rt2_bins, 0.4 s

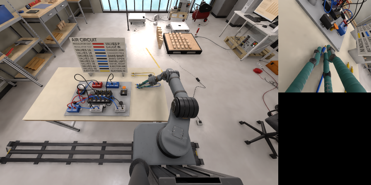R 625 171 10, -7 86 -50, -4 50 87, 23. Base. Head 0 57. Camera 9 168 841, 54 0 -84, 0 -100 0

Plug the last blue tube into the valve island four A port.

0 128 128 128 128 128 128 255 128 128 128 128 128
